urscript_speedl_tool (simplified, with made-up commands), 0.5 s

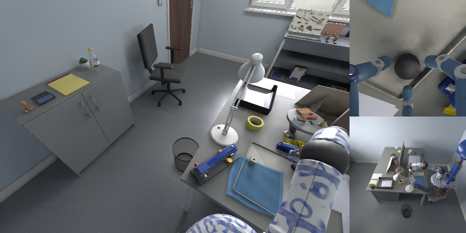R 643 729 356, 0 100 -1, 49 1 87, 58, tips 0 -37 146, 32 18 146, -32 18 147. Base. Head 31 46. Camera 764, 0 72 70, 100 0 0

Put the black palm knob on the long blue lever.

speedl(in_tool([0.000, 0.001, 0.018, 0.00, 0.00, 0.00]), a=5)
rq_move(159)
set_thumb([0.000, 0.008, 0.000])
set_index([-0.009, -0.004, 0.000])
set_middle([0.009, -0.004, 0.000])
set_base([0.000, 0.000, 0.000])
set_head([0.00, 0.00])
